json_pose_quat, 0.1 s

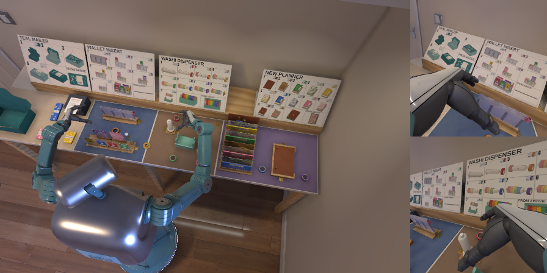R 631 -178 165, -7 76 -64, 100 9 0, 72, tips 15 -12 123, 16 105 124, 6 44 74. L 541 322 232, 53 -63 -57, -77 -64 0, 96, tips 15 12 123, 21 -106 124, 4 -106 125. Base. Camera -84 -464 1482, 44 8 -90, 18 -98 0
{"right": {"position": [0.631, -0.178, 0.165], "rotation": [0.312, -0.612, -0.669, -0.285], "gripper": 0.072, "thumb": [0.015, -0.012, 0.123], "index": [0.016, 0.105, 0.124], "middle": [0.006, 0.044, 0.074]}, "left": {"position": [0.541, 0.322, 0.232], "rotation": [0.195, 0.802, -0.376, 0.421], "gripper": 0.096, "thumb": [0.015, 0.012, 0.123], "index": [0.021, -0.106, 0.124], "middle": [0.004, -0.106, 0.125]}, "base": [0.000, 0.000, 0.000]}

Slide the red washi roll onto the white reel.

{"right": {"position": [0.635, -0.177, 0.159], "rotation": [0.308, -0.620, -0.661, -0.289], "gripper": 0.067, "thumb": [0.015, -0.007, 0.124], "index": [0.016, 0.100, 0.125]}, "left": {"position": [0.541, 0.322, 0.231]}}
